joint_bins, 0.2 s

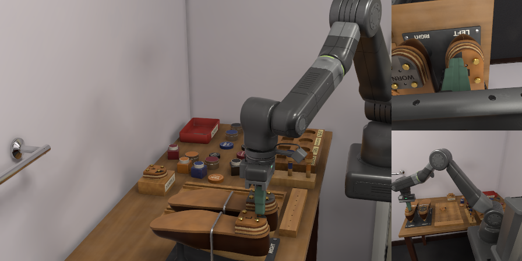R joints -69 51 59 0 69 70, 342 565 178, 1 1 -100, 0 100 1, 0. Torso joints 489. Base. Camera 128 1652 783, 30 -89 -35, -95 -30 -4

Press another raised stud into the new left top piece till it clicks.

128 130 129 128 126 128 1 128 128 128 128
